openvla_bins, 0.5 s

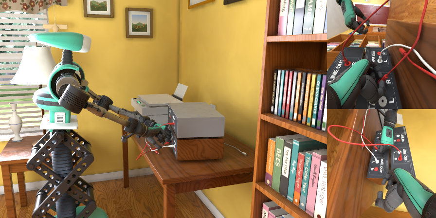R 1 193 1463, 69 72 4, 30 -33 89, 10, tips 18 29 107, 17 66 107, 7 43 74, -10 40 66, -21 39 60. L 45 197 1709, 78 60 16, -21 1 98, 1, tips 17 -34 107, 20 -55 107, 6 -45 63, -10 -43 56, -22 -42 51. Base. Camera 1380, 0 -98 -22

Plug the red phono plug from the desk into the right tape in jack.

128 128 128 128 128 128 28 128 128 128 128 128 128 128 128 128 128 128 128 128 128 128 117 127 128 128 126 127 0 129 128 128 128 127 129 128 128 128 128 128 128 128 128 128 128 128 128
